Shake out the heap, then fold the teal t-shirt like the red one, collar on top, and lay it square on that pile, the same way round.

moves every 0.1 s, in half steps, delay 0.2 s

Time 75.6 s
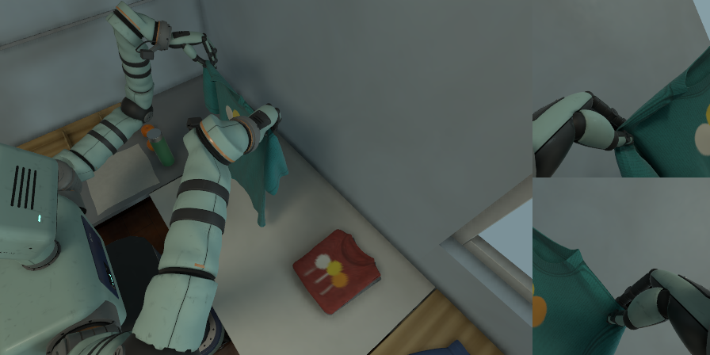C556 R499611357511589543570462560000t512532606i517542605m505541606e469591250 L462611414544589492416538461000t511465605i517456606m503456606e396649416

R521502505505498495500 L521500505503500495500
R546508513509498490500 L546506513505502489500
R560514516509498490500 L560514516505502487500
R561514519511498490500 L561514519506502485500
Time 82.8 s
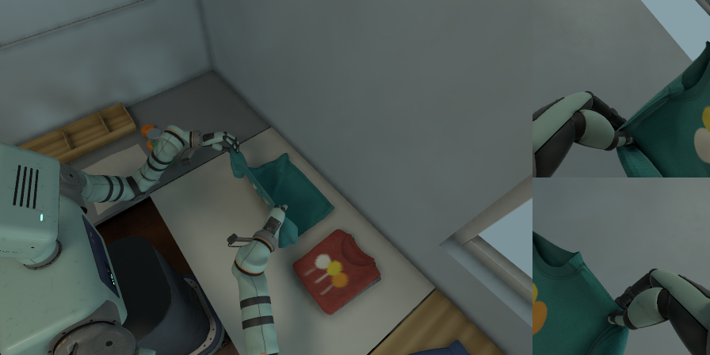C556 R504687345525573564549434556000t512531606i517541605m505541606e490673230 L468688403568573496428566479000t511465605i517456606m503456606e368721386

R464534479490502498500 L466534478506496508500
R464536479491502496500 L466534478506498508500
R464536479489504495500e494518499 L464536477508498508500
R464534479488504497500e494516501 L464536477508496510500
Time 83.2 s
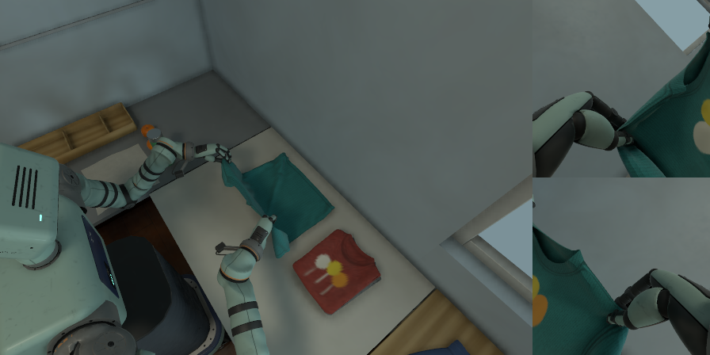C556 R496696340529577557549437560000t512531606i517541605m505541606e488678228 L460696398564577503425563481000t511465605i517456606m503456606e359725380

R464534479488504497500e492522500 L466534478506496510500
R464534479490504498500e490526500 L467534476504496507500
R464536479492504500500e486530499 L464534477502496507500
R466534479493506502500e484530496 L466534478501496506500
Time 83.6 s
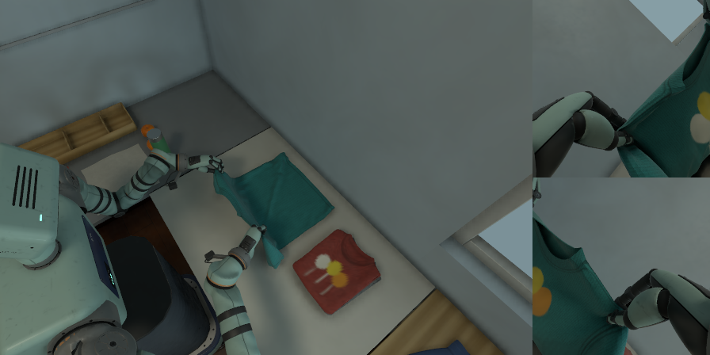C556 R489704335532580550549441564000t512531606i517541605m505541606e486683227 L452704393559581509421559482000t511465605i517456606m503456606e351728373

R466534479495506505500e482530496 L466536478499496506500
R466534479495504505500e483530494 L466536478498496508500
R466536479495504505500e481532493 L466534479498496508500
R464536479495504505500e479532495 L466536479497496505500
